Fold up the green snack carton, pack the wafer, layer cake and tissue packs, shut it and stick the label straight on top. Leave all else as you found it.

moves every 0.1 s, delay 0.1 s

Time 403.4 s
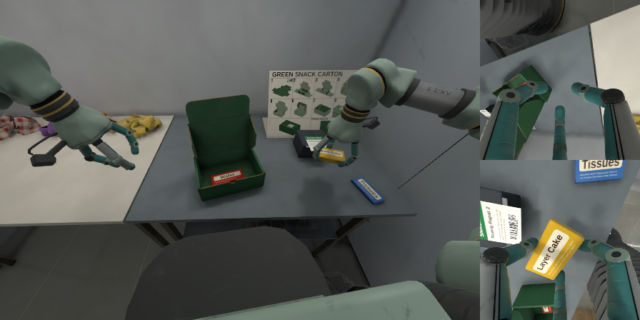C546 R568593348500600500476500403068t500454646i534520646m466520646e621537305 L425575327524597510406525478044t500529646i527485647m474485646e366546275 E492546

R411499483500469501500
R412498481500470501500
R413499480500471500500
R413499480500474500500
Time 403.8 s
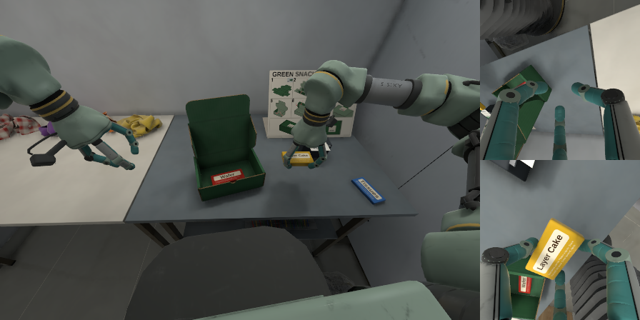C546 R541593343500600500509500400068t500454646i534520646m466520646e604534320 L425575327524597510406525478044t500529646i527485647m474485646e366546275 E492546

R413500481499480500500
R413500484
R415501494500495501500
R419503507
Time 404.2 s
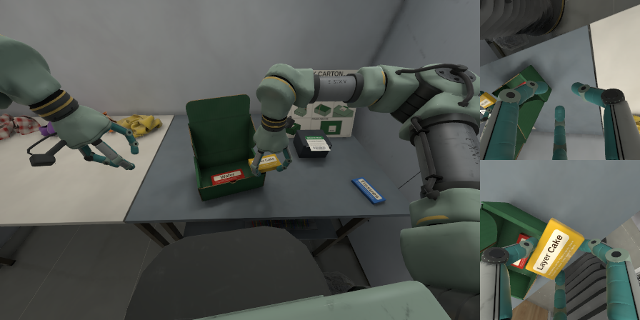C546 R514593338501600500529499404068t500454646i534520646m466520646e580533331 L425575327524597510406525478044t500529646i527485647m474485646e366546275 E492546

R432505519
R448506526i493495498m508495498
R468505523
R484502515
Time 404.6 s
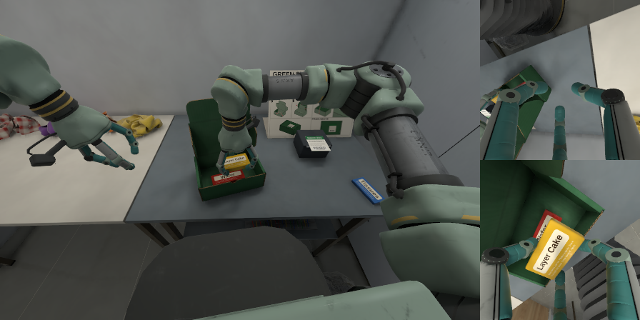C546 R493595343501600500530499404067t500454646i533521646m467521646e562534335 L425575327524597510406525478044t500529646i527485647m474485646e367546275 E492546

Rm504494498
hold
Ri495492498m501494499
hold
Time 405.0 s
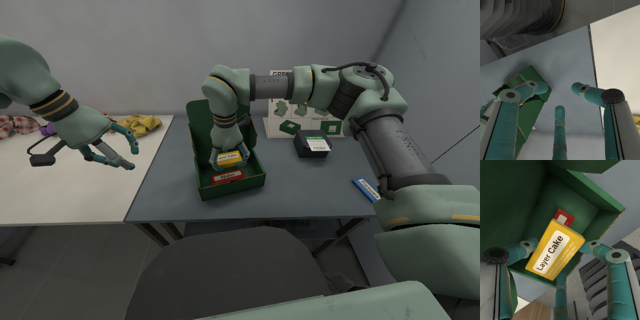C546 R490596346500600500530500404064t500454646i532521646m469520645e560534335 L425575327524597510406525478044t500529646i527485647m474485646e367546275 E492546

hold
Ri497491499
R502499499
R503499499
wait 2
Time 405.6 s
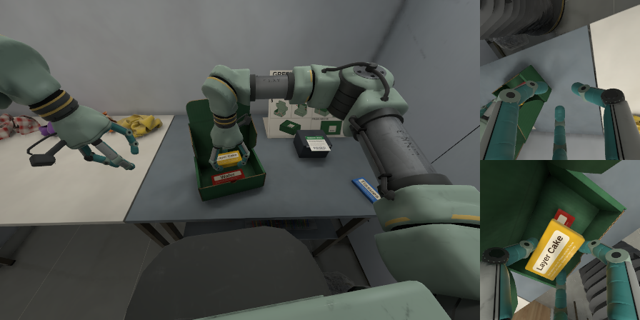C546 R490596346500600500530500404065t500454646i532521646m469520645e560534335 L425575327524597510406525478044t500529646i527485647m474485646e367546275 E492546

hold
R502512499
R502526499m500494500
R502541499
R501547499
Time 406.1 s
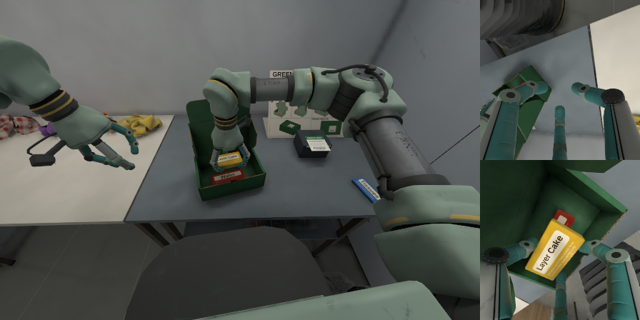C546 R491600346500600500530500405065t500454646i532521646m469520646e560538336 L425575327524597510406525478044t500529646i527485647m474485646e367546275 E492546

R501544499i498490498
R501536498t500509499i497495499m500496500
R501523499t500503500i499498500m500499500
Rt500499500i501501500m499500500
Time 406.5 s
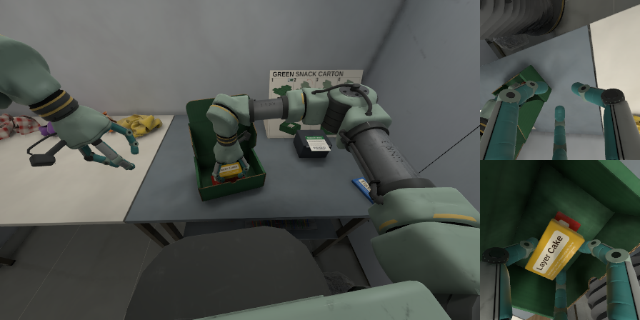C546 R491614346500600500529500404065t500454647i532521646m469520646e560546337 L425575327524597510406525478044t500529646i527485647m474485646e367546275 E492546

R501503499t500498500i502501500m498501500
Rt500497500i503501500m497502500
Rt500496500i504502500m496502500
Rt500493500i510504501m489505501
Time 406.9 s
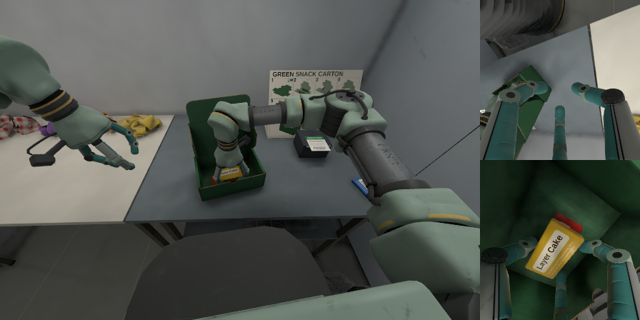C546 R491616346500600500530500404071t500451647i534523646m467522646e560547337 L425575327524597510406525478044t500529646i527485647m474485646e367546275 E492546

Rt500497500i509503501
Rt500501500m492503500
Ri503500500
hold
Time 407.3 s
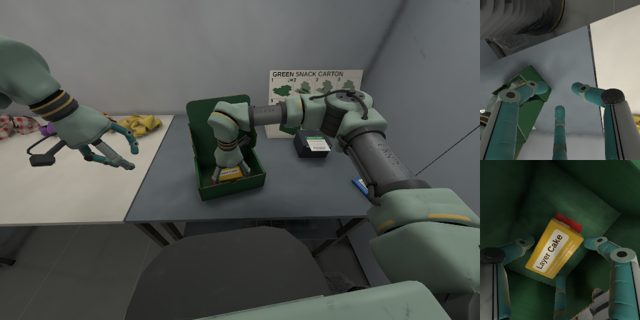C546 R491616346500600500530500404086t500448647i543526647m457526647e560547337 L425575327524597510406525478044t500529646i527485647m474485646e367546275 E492546

hold
R501479499t500502500i497498500m503498500
R502460498t500506499i492495499m508495499
R510441490t500502500i497498500m503498500
R522437480t500499500i502501500m498501500
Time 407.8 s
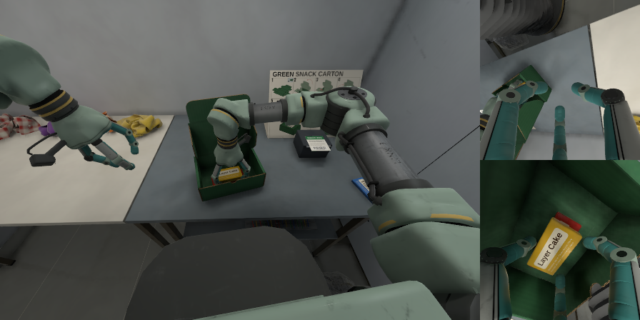C546 R491609346500600500529500404077t500452646i539523646m461523646e561541336 L425575327524597510406525478044t500529646i527485647m474485646e367546274 E492546

R543448473
R562465473t500499500
R578482483
R586492495
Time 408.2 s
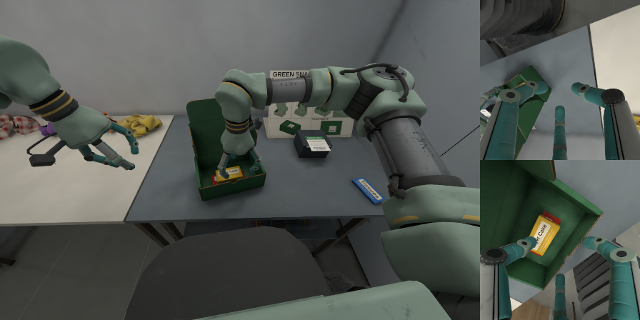C546 R504594339500600501530501404083t500450646i542524647m457525646e577533332 L425575327524597510406526478044t500529646i527485647m474485646e367546275 E492546

R589496506
R589498512
R589499513499503500500
R588500512499508499500
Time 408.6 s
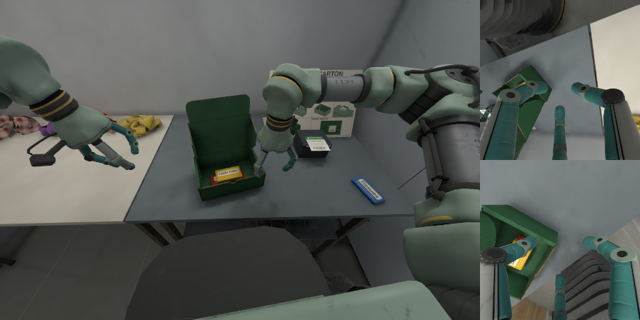C546 R530593341499600500529501404083t500450646i543525647m457525646e601533321 L425575327524597510406525478044t500529646i527485647m474485646e366546275 E492546

R585500506500523499500
R581501500500539499500
R578502493500552499500
R577503489500558500500
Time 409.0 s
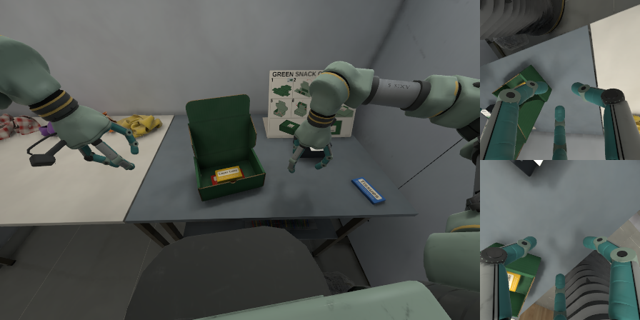C546 R556593343500600500505500400083t500450646i543525647m457525646e620536306 L425575327524597510406525478044t500529646i527485647m474485646e366546275 E492546

R576503487500559500500
R576502487500560500500
R576502487500560499500
R576503487500559499500
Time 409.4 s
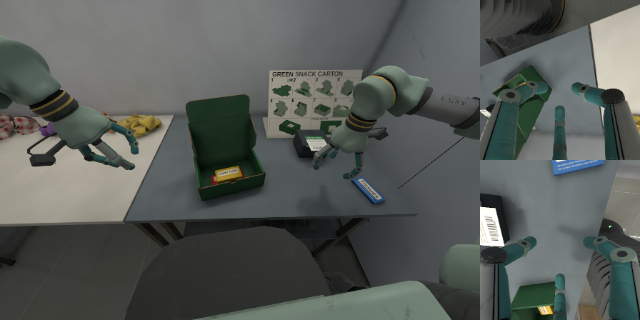C546 R580595340499600500445500417083t500450646i543525647m457525646e633542290 L425575327524597510406525478044t500529646i527485647m474485646e366546275 E492546

R575506487499554499500
R572511488499547499500
R562516490499533499500
R550520492500518499500
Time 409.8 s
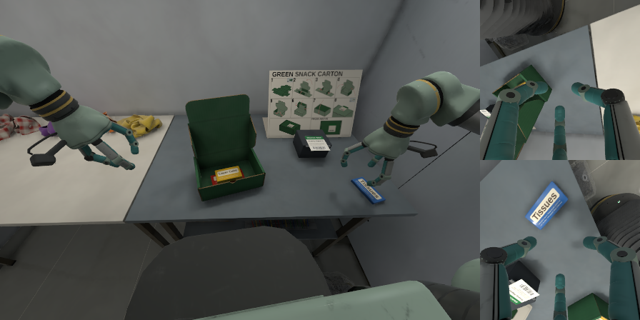C546 R603597336499600500408499460083t500450646i543525647m457525646e640548275 L425574327524597510406525478044t500529646i527485647m474485646e366546275 E492546

R532516495
hold
hold
hold
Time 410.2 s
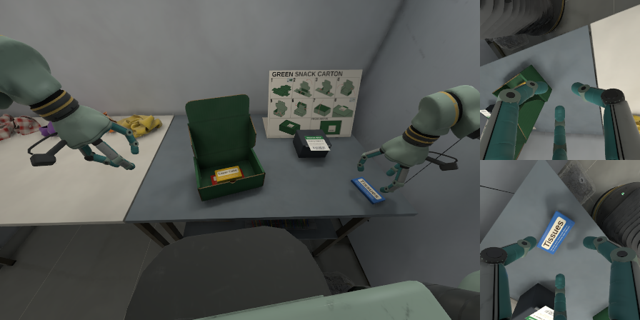C546 R613602335500600500405500470083t500450646i543525647m457525646e641550271 L425575327524597510406525478044t500529646i527485647m474485646e366546275 E492546

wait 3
R499498499
R498498499
hold
hold
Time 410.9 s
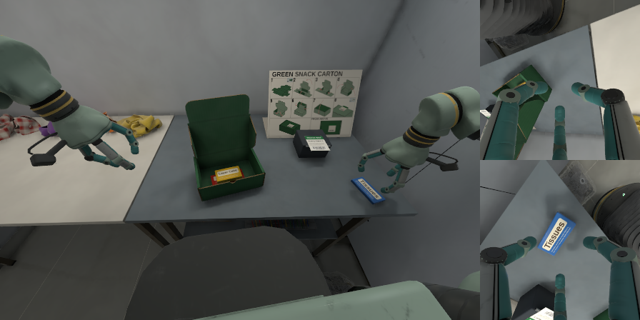C546 R613602335500600500405500470083t500450646i543525647m457525646e641550271 L425575327524597510406525478044t500529646i527485647m474485646e366546275 E492546

hold
hold
R499510499500501500500
R499523498
R498537498500502500500
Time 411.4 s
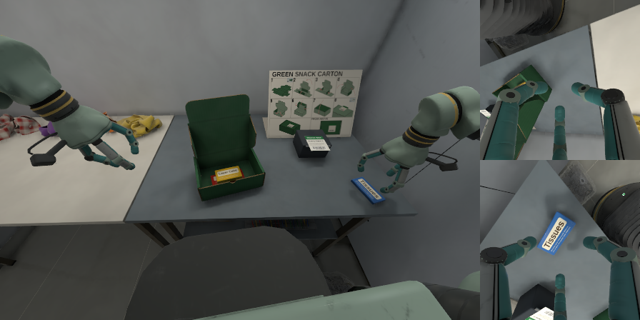C546 R613603335500600500405500470083t500450646i543525647m457525646e641550271 L425575327524597510406525478044t500529646i527485647m474485646e366546275 E492546

R499543498
R499541498
R499535498
R499522498
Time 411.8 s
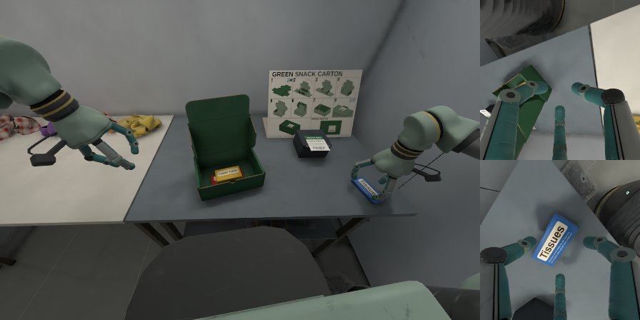C546 R613616335500600500404500472083t500450646i543525647m457525646e641552271 L425575327524597510406525478044t500529646i527485647m474485646e366546275 E492546

hold
hold
Rt500504500i496498500m504497500
R500499499t500512500i490494500m510494500
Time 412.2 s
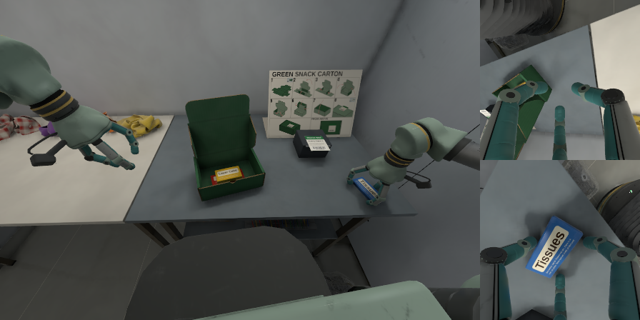C546 R613621335500600500404500472083t500451646i543525647m457525646e641552271 L425575327524597510406525478044t500529646i527485647m474485646e366546275 E492546

Rt500512500i490494500m510494500
Rt500512500i490494500m510494500
Rt500498500i502500500m510493500
Rt500504499i497496499m502496499
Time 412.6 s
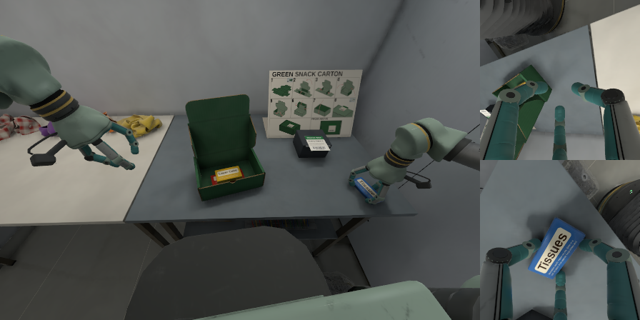C546 R613621335500600500404500472067t500458647i535522647m466522647e641552271 L425575327524597510406525478044t500529646i527485647m474485646e366546275 E492546

Rt500509498i493493498m504494498
Rt500513497i488493497m507494497
Ri491493498
Ri493493498
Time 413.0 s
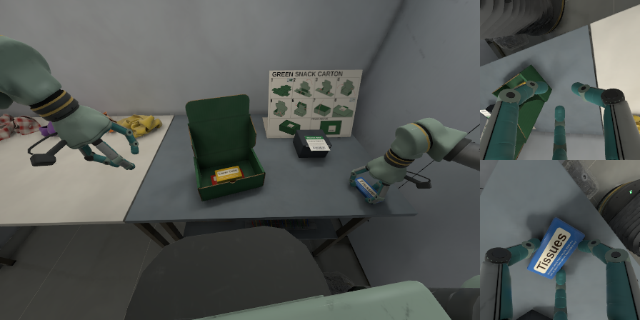C546 R613621335500600500404500472062t500457647i530521646m469521646e641552271 L425575327524597510406525478044t500529646i527485647m474485646e366546275 E492546

Ri498493499m506492498
Rt500510498i499494499m505491498
hold
Ri499494499m504490498
hold
R499496499
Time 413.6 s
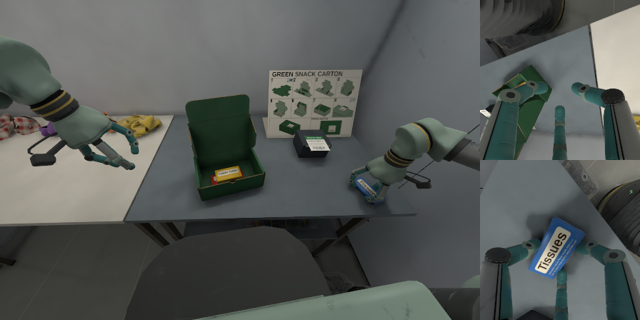C546 R613621335500600500404500472060t500457647i529519646m470521646e641552271 L425575327524597510406525478044t500529646i527485647m474485646e366546275 E492546

R499483499t500511498m503490498
R499466499
R497445500
R492431501500498500500i500494500m503490499
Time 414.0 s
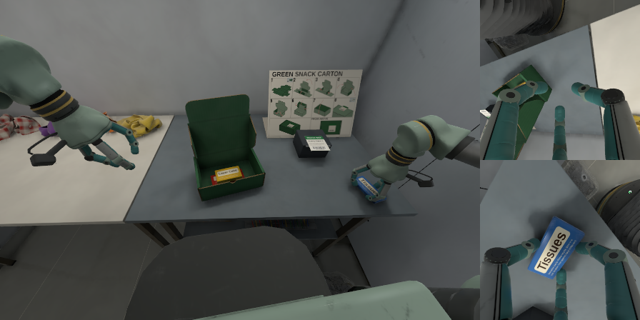C546 R613616335500600500404500472060t500457647i529519646m470520645e641551270 L425575327524597510406525478044t500529646i527485647m474485646e366546275 E492546

R475432503500489500500e493483518
R455441506500477500500e488478532
R434461509500466500500
R422479511500459500500i501494499m503489498
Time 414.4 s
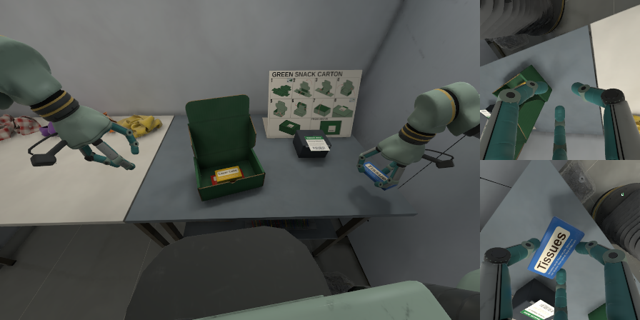C546 R605596336500600501409500460060t500456647i529519646m470520646e639546277 L425575327524597510406525478044t500529646i527485647m474485646e366546275 E492546

R415491511499457500500
R413497511500456500500
R412498511500455500500
R412499511500455501500i502494500m503490498
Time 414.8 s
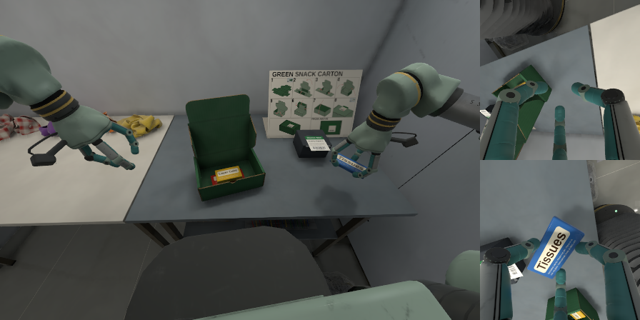C546 R579593340501600500436500423060t500456647i529519646m470519646e629540295 L425575327524597510406525478044t500529646i527485647m474485646e366546275 E492546

R412499509500455501500e446485562
R412499506500455501500e442485558
R412499499500455501500
R412499492500456501500
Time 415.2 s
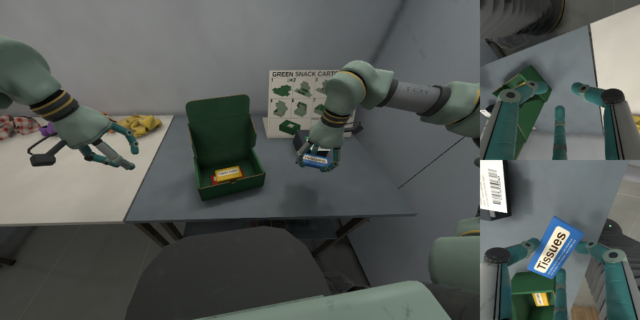C546 R552593343500600500479500402060t500456647i529519646m470519646e612535313 L425575327524597510406525478044t500529646i527485647m474485646e366546275 E492546

R413499486500459501500i503493499m503491498
R413499483500465501500
R413499484500476501500
R414500487
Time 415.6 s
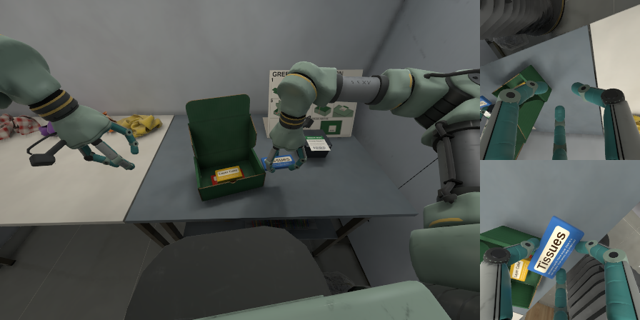C546 R525593340500600500522500402060t500456647i530518646m471519646e591533327 L425574327524597510406525478044t500529646i527485647m474485646e366546275 E492546

R417502499
R423504512
R437506523
R454506527
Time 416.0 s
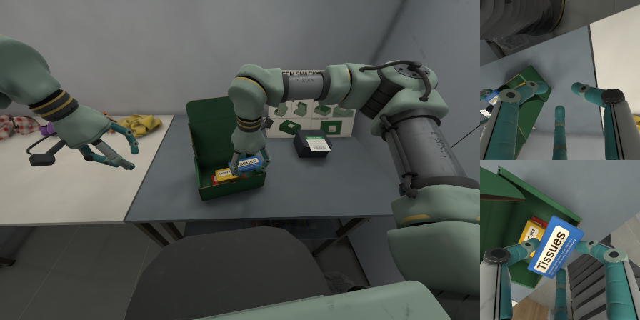C546 R500594340500600499529499404060t500456647i530518645m471520646e567533334 L425575327524597510406525478044t500529646i527485647m474485646e367546275 E492546

R474504520501500501500
R488502512
hold
hold
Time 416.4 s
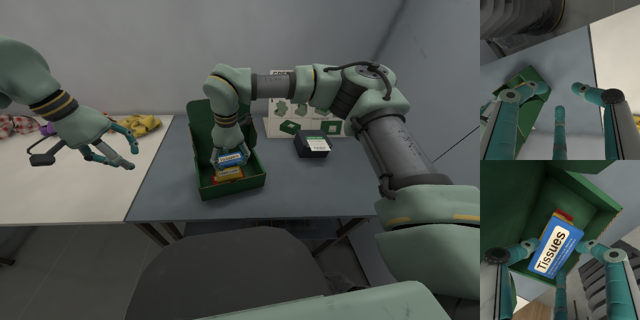C546 R490595346500600500529500404060t500456647i530518645m471520646e560534335 L425575327524597510406525478044t500529646i527485647m474485646e367546275 E492546

hold
R501498499
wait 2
R502498499
R503498499
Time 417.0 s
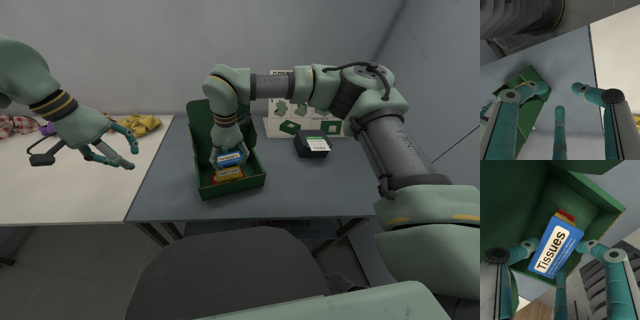C546 R490595346500600500529500404060t500456647i530518645m471520646e560534335 L425575327524597510406525478044t500529646i527485647m474485646e367546275 E492546

hold
hold
R502499499
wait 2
R501516498
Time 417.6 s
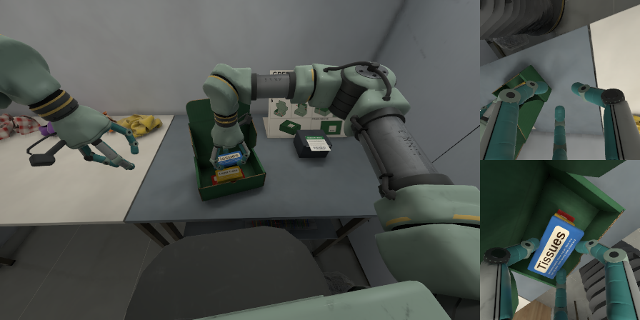C546 R491595346500600500529500404060t500456647i530518645m471520646e561534335 L425575327524597510406525478044t500529646i527485647m474485646e367546275 E492546

R501532498
R501543498
R502541498t500510498i501497500m502495499
R501528499t500503500i500499500m500498500
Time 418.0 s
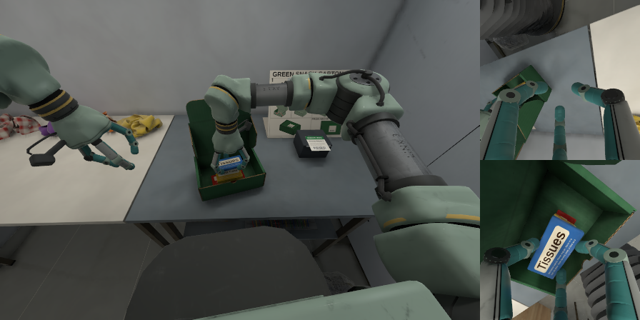C546 R491604346500600500529500404060t500456647i530518645m471520646e560541336 L425575327524597510406525478044t500529646i527485647m474485646e367546275 E492546

R501515498t500499500i501500500m499500500
Rt500498500i502501500m498500500
Rt500497500i504501500m496501500
Rt500496500i505502500m496502500
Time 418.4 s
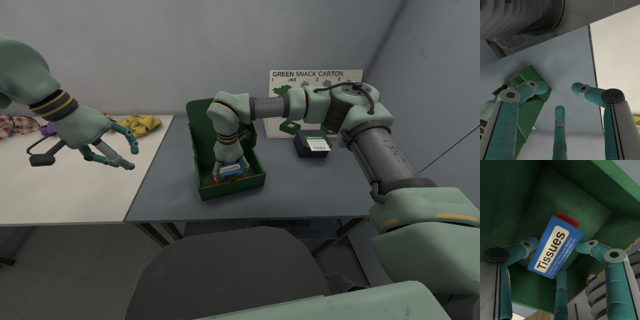C546 R491610346500600500529500404064t500453647i531519646m470521646e560543336 L425574327524597510406525478044t500529646i527485647m474485646e367546275 E492546

Rt500493500i510505501m489504501
Rt500497500i509505501
Rt500501500m492502501
Rm496501500
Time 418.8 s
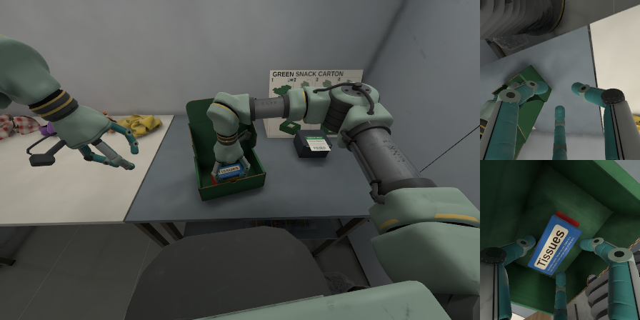C546 R491610346500600500529500404081t500448647i540524647m460524647e560543336 L425574327524597510406525478044t500529646i527485647m474485646e367546275 E492546

Ri502501500
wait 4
R501499500
hold
hold
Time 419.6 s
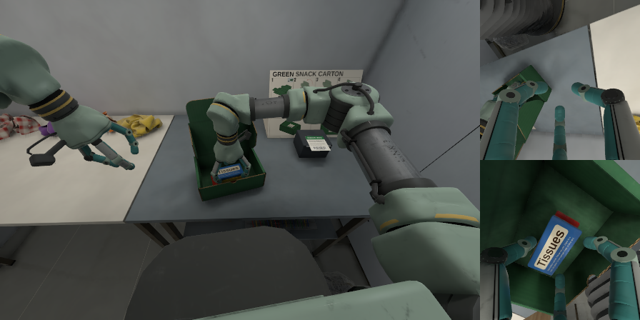C546 R491610346500600500529500404083t500450647i543525647m457525647e560543336 L425574327524597510406525478044t500529646i527485647m474485646e367546275 E492546

hold
L501498499
R501496499e498497500 L501495499e500494501
R501489499e498490500 L501488499e500488501
R501480499e498482500 L501480499e500479501
R501472499e498474500 L501471498e501473501
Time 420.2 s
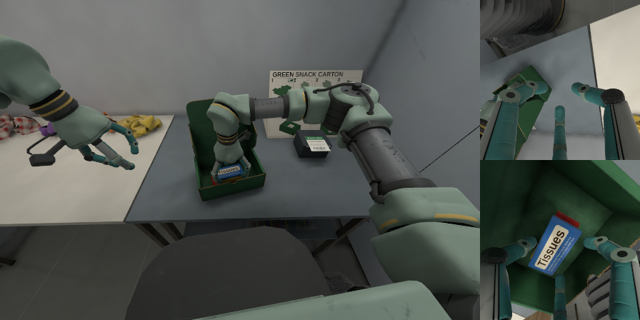C546 R491610346500600500529500404083t500450647i543525647m457525647e560543336 L425575327524597510406525478044t500529646i527485647m474485646e367545274 E492546

R501466499e498470500 L502466498e502470502
R501466499e498470500 L502466499e502470503
R501466499e498470500 L502467499e502470503
R501468499e498471500 L501468500e501471502
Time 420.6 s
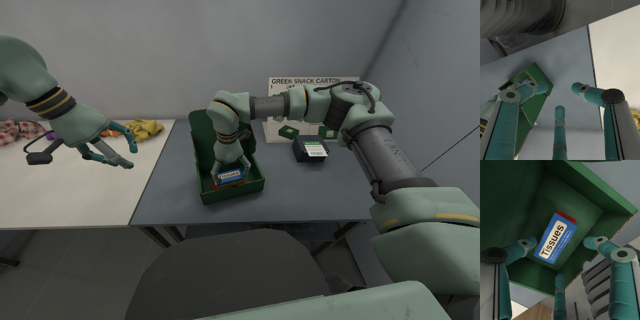C546 R491609346500600500529500404083t500450647i543525647m457525647e560541336 L425573327524597510406525478044t500529646i527485647m474485646e367543275 E492546

R501471499e498473500 L501471499e501473502
R501474499e498476500 L501473499e501475502
R502476499e498478500 L501475499e500477502
R502474499e498477500 L501474499e500476502
